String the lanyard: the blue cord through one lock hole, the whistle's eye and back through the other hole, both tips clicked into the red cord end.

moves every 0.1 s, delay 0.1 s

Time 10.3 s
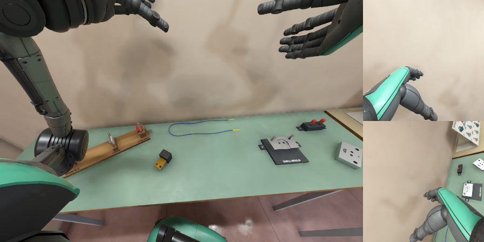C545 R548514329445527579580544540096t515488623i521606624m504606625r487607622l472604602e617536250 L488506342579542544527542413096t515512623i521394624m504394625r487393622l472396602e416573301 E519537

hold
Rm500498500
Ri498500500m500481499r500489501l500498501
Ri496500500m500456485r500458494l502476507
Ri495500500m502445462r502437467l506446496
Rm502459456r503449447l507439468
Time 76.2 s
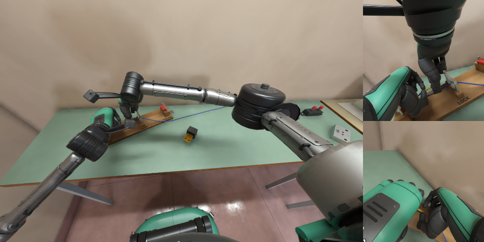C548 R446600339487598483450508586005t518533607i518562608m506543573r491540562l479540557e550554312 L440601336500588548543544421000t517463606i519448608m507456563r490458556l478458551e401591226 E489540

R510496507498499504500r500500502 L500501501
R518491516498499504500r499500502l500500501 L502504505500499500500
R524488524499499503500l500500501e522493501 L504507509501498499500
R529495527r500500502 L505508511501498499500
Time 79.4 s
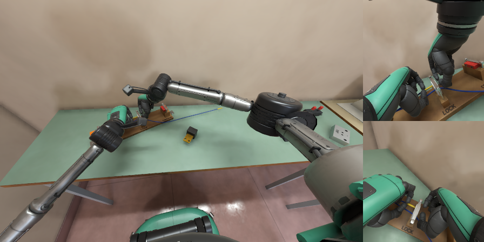C548 R459606351477595477448508585005t518533606i518562608m506544574r490540566l479539560e563559310 L447607346504587549538544418000t517463606i519448608m507456563r490457556l478458551e407595233 E489540

hold
R500500500
hold
hold
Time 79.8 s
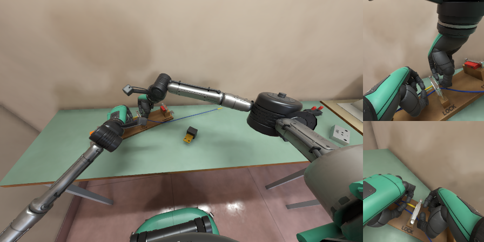C548 R459606351477595477448508585005t518533606i518562608m506544574r490540566l479539560e563559310 L447607346504587549538544418000t517463606i519448608m507456563r490457556l478458551e407595233 E489540

hold
hold
hold
hold
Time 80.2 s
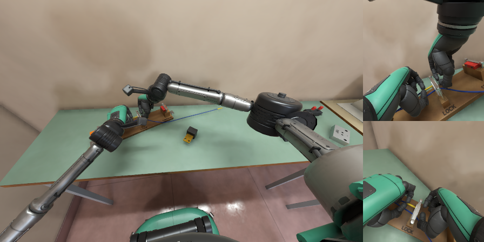C548 R459606351477595477448508585005t518533606i518562608m506544574r490540566l479539560e563559310 L447607346504587549538544418000t517463606i519448608m507456563r490457556l478458551e407595233 E489540

hold
hold
hold
hold
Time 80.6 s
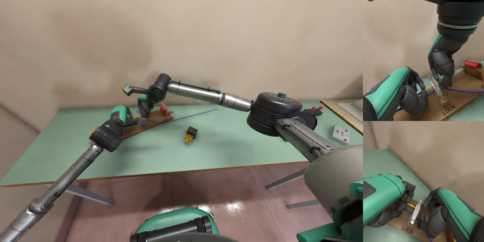C548 R459606351477595477448508585005t518533606i518562608m506544574r490540566l479539560e563559310 L447607346504587549538544418000t517463606i519448608m507456563r490457556l478458551e407595233 E489540

hold
hold
hold
hold
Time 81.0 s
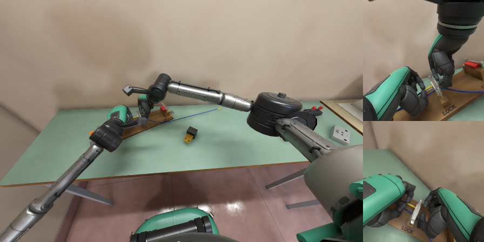C548 R459606351477595477448508585005t518533606i518562608m506544574r490540566l479539560e563559310 L447607346504587549538544418000t517463606i519448608m507456563r490457556l478458551e407595233 E489540

hold
hold
hold
hold
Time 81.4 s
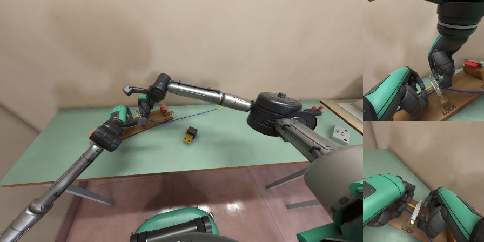C548 R459606351477595477448508585005t518533606i518562608m506544574r490540566l479539560e563559310 L447607346504587549538544418000t517463606i519448608m507456563r490457556l478458551e407595233 E489540

L501500500
R500500499 L502500500
R499500499 L504500501
R499500499 L505499503
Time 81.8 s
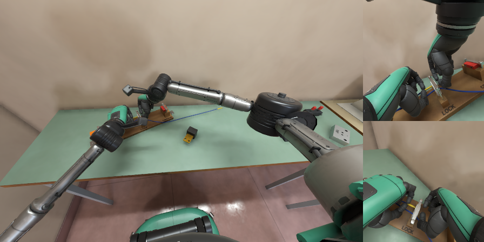C548 R459607351477595477448508585005t518533606i518562608m506544574r490540566l479539560e563559310 L448607347504587549538544418000t517463606i519448608m507456563r490457556l478458551e407595233 E489540

R499500499 L508499505500497500500
R499500499 L510500506500495500500
L508500503
hold
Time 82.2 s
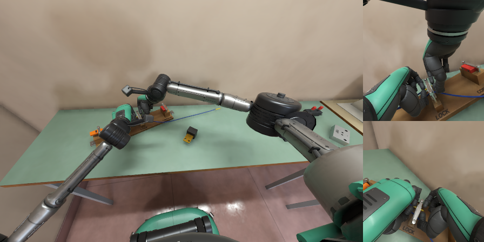C548 R458607351477595477448508585005t518533606i518562608m506544574r490540566l479539560e563559310 L451607349502587549541544420000t517463606i519448608m507456563r490457556l478458551e412597236 E489540

L501499500
hold
hold
hold
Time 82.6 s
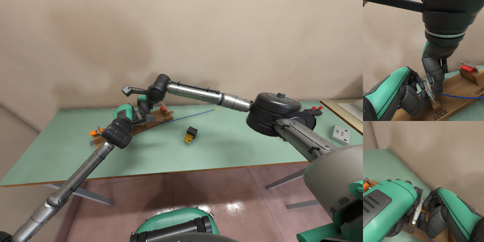C548 R458607351477595477448508585005t518533606i518562608m506544574r490540566l479539560e563559310 L452607349502587549541544420000t517463606i519448608m507456563r490457556l478458551e413597237 E489540

hold
hold
hold
hold
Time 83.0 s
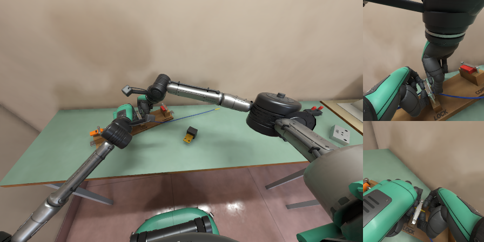C548 R458607351477595477448508585005t518533606i518562608m506544574r490540566l479539560e563559310 L452607349502587549541544420000t517463606i519448608m507456563r490457556l478458551e413597237 E489540

hold
hold
hold
hold
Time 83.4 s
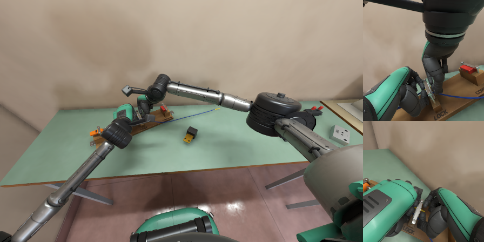C548 R458607351477595477448508585005t518533606i518562608m506544574r490540566l479539560e563559310 L452607349502587549541544420000t517463606i519448608m507456563r490457556l478458551e413597237 E489540

hold
hold
hold
hold
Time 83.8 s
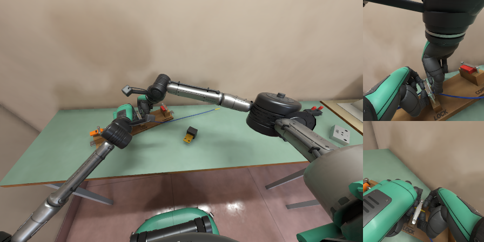C548 R458607351477595477448508585005t518533606i518562608m506544574r490540566l479539560e563559310 L452607349502587549541544420000t517463606i519448608m507456563r490457556l478458551e413597237 E489540

hold
hold
Rt500504500i500494500
hold
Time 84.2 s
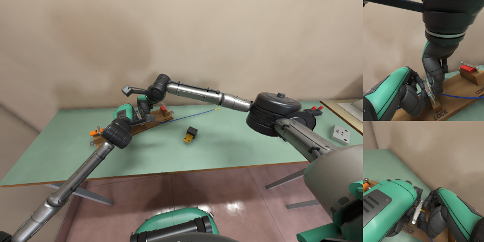C548 R458607351477595477448508585005t518533606i518562608m506544574r490540566l479539560e563559310 L452607349502587549541544420000t517463606i519448608m507456563r490457556l478458551e413597237 E489540

Ri501494500
Rt500502500i501494499
Ri501495499
Rt500502500
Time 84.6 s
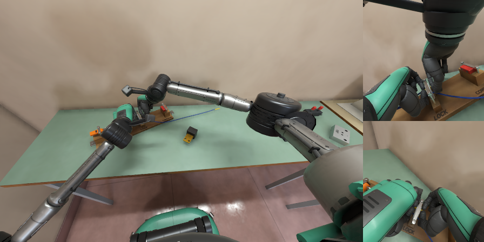C548 R458607351477595477448508585000t518537607i519553608m506544574r490540566l479539560e563559310 L452607349502587549541544420000t517463606i519448608m507456563r490457556l478458551e413597237 E489540

Rt500498500i500499500
Rt500500498i500498498m500500499r500500499l500500499
Rt500502498i500497498m500500497r500500497l500500497
hold
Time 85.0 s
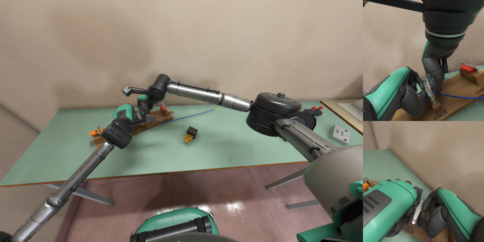C548 R458607351477595477448508585000t518537606i519552608m506544574r490540566l479539560e563559310 L452607349502587549541544420000t517463606i519448608m507456563r490457556l478458551e413597237 E489540

Rt500504498i501496498m500500497r500500497l501500497
Ri501495498m500500497r500500497l501501497
Rm500500497
Rm500500497r500500497l500500498
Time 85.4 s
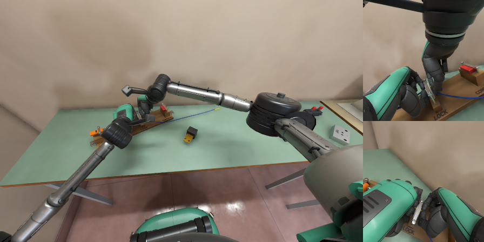C548 R458607351477595477448508585000t518537606i519552608m506544570r491540562l479539556e563559310 L452607349502587549541544420000t517463606i519448608m507456563r490457556l478458551e413597237 E489540

Rm500500497r500500497l500500498
Rm500500497l500500498
hold
Rm500500497r499501498l500501499
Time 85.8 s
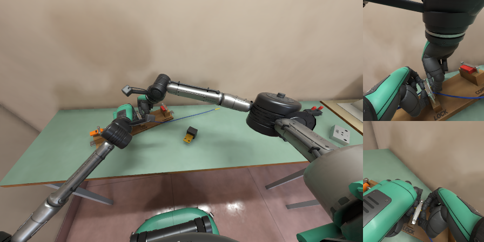C548 R458607351477595477448508585000t518537606i519551608m507544566r491540558l479540553e563559310 L452607349502587549541544420000t517463606i519448608m507456563r490457556l478458551e413597237 E489540

hold
hold
Rm500501499r500502499l500501499
hold
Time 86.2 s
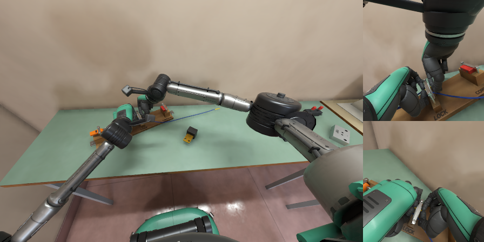C548 R458607351477595477448508585000t518537606i519551608m507544563r490541557l478541552e563559310 L452607349502587549541544420000t517463606i519448608m507456563r490457556l478458551e413597237 E489540

hold
hold
Lt501495498i501504498m500500501r500500501
Lt501499499i500499499m499500504r500501502l501502502
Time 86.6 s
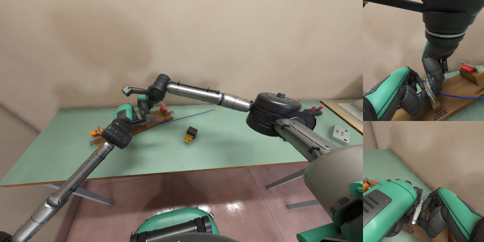C548 R458607351477595477448508585000t518537606i519551608m507545563r490542556l478541551e563559310 L452607349502587549541544420000t517463606i519448608m507456563r490457556l478458551e413597237 E489540

Lt501503500i499493500m499501509r500502505l501502506
Rt501503499i501496497 Lt501505500i499491500m500500507r500502508l501502507
Rt500502500i500497498m500500501r500500501l500500501 Li499491500
Rt500501500m500499503r500500502l501499502 Li500496500m500500502r500501504l500501503
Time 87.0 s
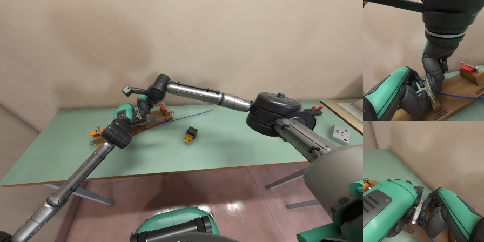C548 R458607351477595477448508585000t518537606i519551608m507545563r490542556l478541551e563559310 L452607349502587549541544420000t518465606i518442608m506456570r490459561l479460556e413597237 E489540

Ri500498498m500499504r500499503 Lt500502500i500499500m500500502r500500502
Rl501499502 Lm500501503r500500502l500500501
L500498499t500501501m500500502
R503500502 L499496497
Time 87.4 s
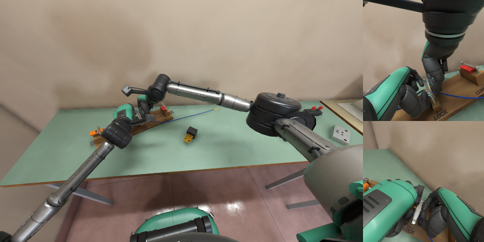C548 R458607351477595477448508585000t518537606i519551607m507544566r490541559l479540554e563559310 L452607349502587549541544420005t517468606i518438608m507457573r490460566l478461559e413597237 E489540

R506499503501501499500 L499492496
R508498504501500498500 L499488496t500499500
R510497505502500496500 L500484497
R512496506503500495500t500502499i500497499m500500501r500500501 L502481499e498497508
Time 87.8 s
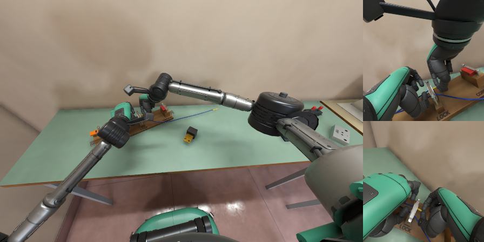C548 R461606352479595478448508585000t518537606i519551607m507544567r490541559l479540554e564558311 L451603347502587549541544420005t517468607i518438608m506456574r490460566l478461560e412597237 E489540

R515492505503500496500e510490502 L509483503500499500500e505499514
R520486504500500500500i501497498 L522491507500498500500e518504519
R520486503498500503500t501503499i501496498r500500499 L527499508500496500500e525507518
R513492503m500500499 L521503506500495500500e521506513
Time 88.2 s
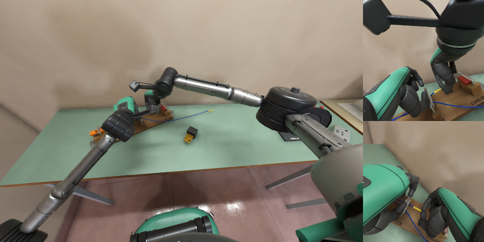C548 R467603354482597481449508585000t518537606i519551608m507544567r490541560l479540554e568555311 L456598349502587549543544421005t517467607i518438608m506456574r490460566l478461560e415597242 E489540

R505498502 L512504502500496500500
Rt500504498l500501499
L500500500
hold
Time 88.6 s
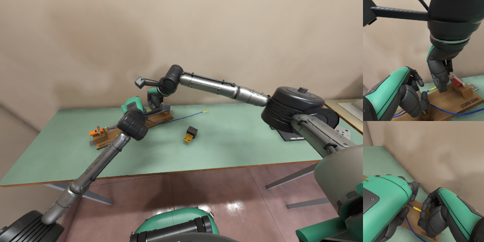C548 R470601355481596479448508585000t518537606i520551608m507544566r490541559l479541554e572554310 L462599350499587549547544423005t517467607i518438608m506456574r490460566l478461560e421598246 E489540

hold
Rm500501499r499501499 L500500500
hold
hold
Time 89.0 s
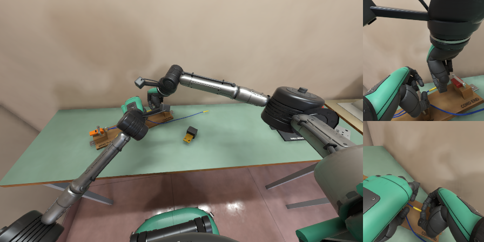C548 R470601355481596479448508585000t518537606i520551608m507544566r490542559l478541553e571554310 L462599350499587549547544423005t517467607i518438608m506456574r490460566l478461560e421598246 E489540

hold
hold
hold
hold
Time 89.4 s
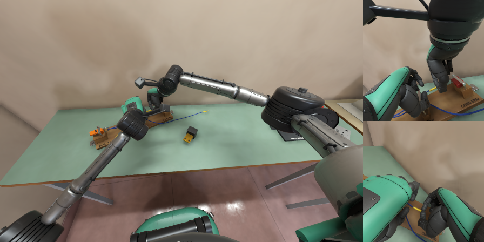C548 R470601355481596479448508585000t518537606i520551608m507545566r490542558l478541553e571554310 L462599350499587549547544423005t517467607i518438608m506456574r490460566l478461560e421598246 E489540

hold
hold
hold
hold
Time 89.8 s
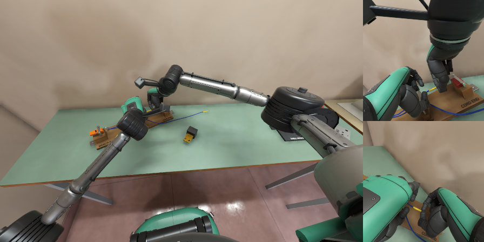C548 R470601355481596479448508585000t518537606i520551608m507545566r490542558l478541553e571554310 L462599350499587549547544423005t517467607i518438608m506456574r490460566l478461560e421598246 E489540

hold
hold
hold
hold
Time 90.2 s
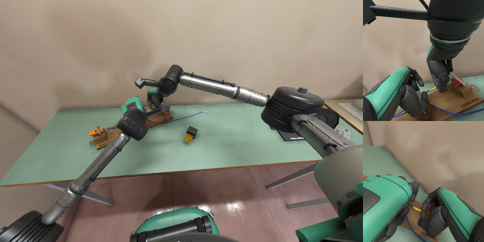C548 R470601355481596479448508585000t518537606i520551608m507545566r490542558l478541553e571554310 L462599350499587549547544423005t517467607i518438608m506456574r490460566l478461560e421598246 E489540

hold
hold
hold
hold
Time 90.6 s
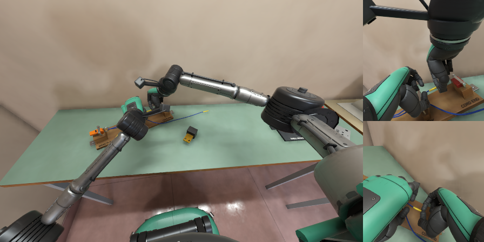C548 R470601355481596479448508585000t518537606i520551608m507545566r490542558l478541553e571554310 L462599350499587549547544423005t517467607i518438608m506456574r490460566l478461560e421598246 E489540

hold
hold
hold
hold
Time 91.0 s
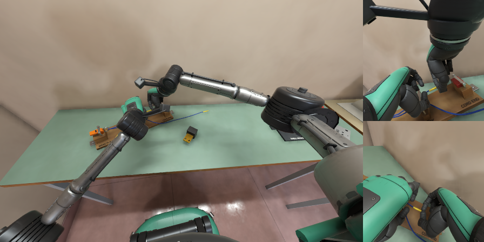C548 R470601355481596479448508585000t518537606i520551608m507545566r490542558l478541553e571554310 L462599350499587549547544423005t517467607i518438608m506456574r490460566l478461560e421598246 E489540

hold
L503503502
L506506505
L506507506500501501500
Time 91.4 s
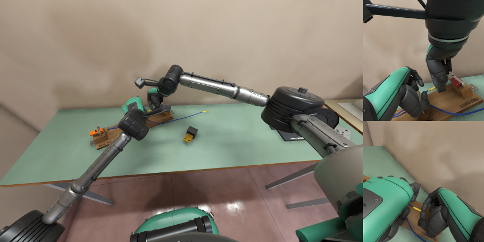C548 R470601355481596479448508585000t518537606i520551608m507545566r490542558l478541553e572554310 L463600351499587549547544423005t517467607i518438608m506456574r490460566l478461560e422598246 E489540

L505506505
hold
L501501501
L500500500
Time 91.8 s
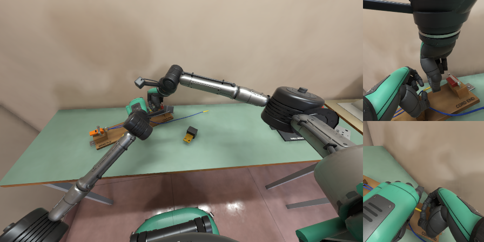C548 R470601355481596479448508585000t518537606i520551608m507545566r490542558l478541553e571554310 L464602353499587549546544423005t517467607i518438608m506456574r490460566l478461560e423598247 E489540

hold
Lt500498500i500503500
Lt500496500i500505500
Li500505500
Lt500497500i501505500
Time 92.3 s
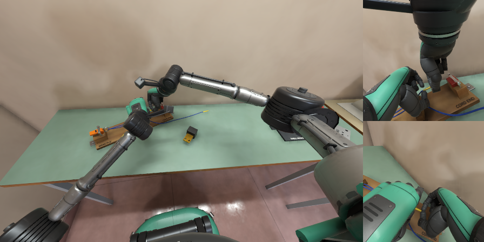C548 R470601355481596479448508585000t518537606i520551608m507545566r490542558l478541553e571554310 L464602353499587549546544423002t518466607i518441608m506456574r490460566l478461560e423599247 E489540

Li501505500
Lt500498500i501505500
Ri501496497 Lt500498500
Rl500500499 Lt500501499i500501499
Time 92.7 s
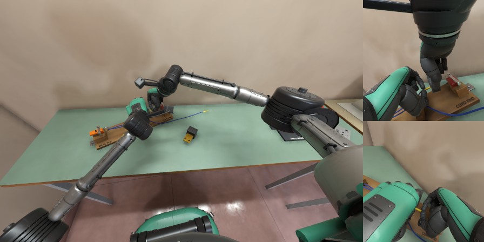C548 R470601355481596479448508585000t518537606i520551608m507545566r490542558l478541553e571554310 L464602353499587549546544423000t518463607i519447608m506456574r490460566l478461560e423599247 E489540

Rm500500499r500500499 Lt500497498i500503498r500500499l500500499
Rt501504498 Lt501495497i501505497m500500497r500500497l501500497
hold
Ri500495496 Lm500500497r500500497l501499497
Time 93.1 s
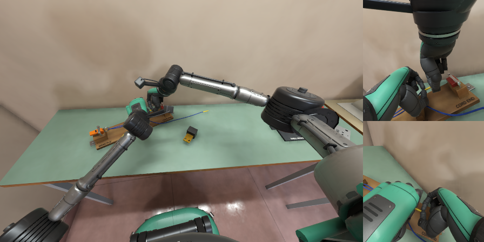C548 R470601355481596479448508585000t518537606i520551608m507545565r490542558l478541552e571554310 L464602353499587549546544423000t518463606i519448608m506456572r490460564l479461558e423599247 E489540

Lm500500497r500500497l501500497
Rt501505498m500500499r500501499 Lt500496498i500504498m500500497r500500497l500500498
Lt500497499i500503499m500500497r500500497l500500498
Lm500500498
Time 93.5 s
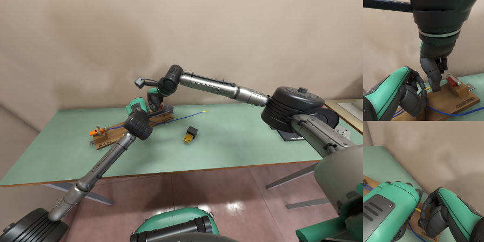C548 R470601355481596479448508585000t518537607i519551607m507545564r490542557l478541552e571554310 L464602353499587549546544423000t518462606i520448608m506456569r490460561l479461555e423598247 E489540

Lt500499499i500500499m500501500r500499501l500500501
Lt500502499i499495499m500500504r500500502l500500504
Lt500505500i499492499m500500506r499499505l500501503
Ri501496498l500500499 Li499492500m500500506l500500502
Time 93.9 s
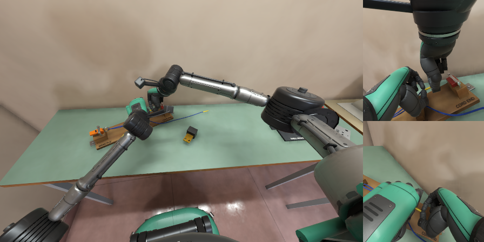C548 R470601355481596479448508585000t518537607i519551607m507545564r490543557l478541552e572554310 L464602353499587549546544423000t517462606i519446608m507457569r490460561l479460556e423599247 E489540

Rr500500499 Lm500500502l500500502
Rm500500499 Lt500501500m500500501r500500502
Ri501495497l501501500 L500499500
Lt500497500i500503500l501500501
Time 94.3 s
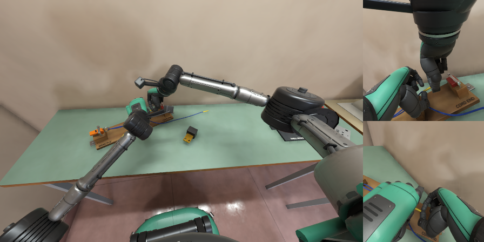C548 R470601355481596479448508585000t518537607i520551608m507545564r490543556l478541551e571554310 L464602353499587549546544423004t517467607i518439608m507457574r490459565l478461559e423599247 E489540

Lt500495500i500505500r500501501
L500499499i500505500
Li501505500
Lt500504500i501505500
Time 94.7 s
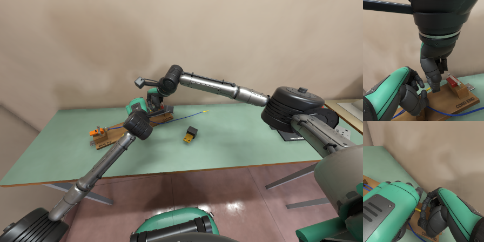C548 R470601355481596479448508585000t518537607i521550608m507545563r490543556l478542551e571554310 L464602352499587549546544423000t517463607i518443608m507457574r490460567l479461560e423598247 E489540

Li501505500
Lt500500499i500502499r500500499
Lt500499500i500502500
Lt500496500i500501500
Lt500496500
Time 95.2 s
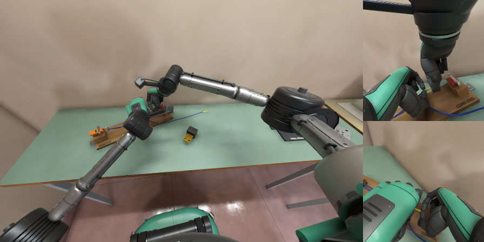C548 R470601355481596479448508585000t518537607i521550608m507545563r490543556l478542551e571554310 L464602352499587549546544423000t517464606i519448608m507457574r490460566l479461560e423598247 E489540

Lt500495500
Lt500495500
Lt500495500
Lt500500499i500502499
